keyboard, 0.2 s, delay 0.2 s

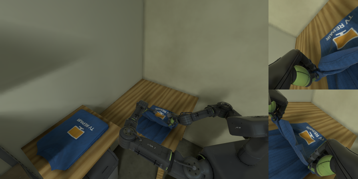R 253 832 643, -29 96 2, 13 1 99, 0, tips 14 38 125, 22 51 126, 2 52 127, -13 47 121, -28 49 109. L 60 833 779, -19 97 14, -38 6 -92, 0, tips 15 -39 125, 21 -53 126, 3 -49 126, -13 -47 121, -28 -49 109. Base. Camera 1745, -1 60 80, 100 2 0

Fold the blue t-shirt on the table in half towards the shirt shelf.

R> a14 f15 s13 i2 q2 L> a11 f16 s10 i2 q1 j1
